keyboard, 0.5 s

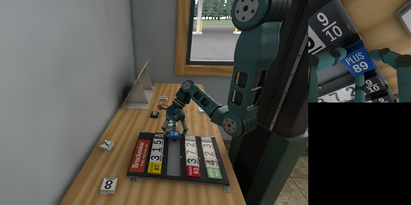R 96 530 674, -1 100 -1, 92 1 40, 49, tips 0 -35 152, 24 14 151, -31 18 152. Base. Camera 573, -1 47 89, 100 1 0

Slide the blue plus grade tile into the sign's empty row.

> d3 f11 s1 x15
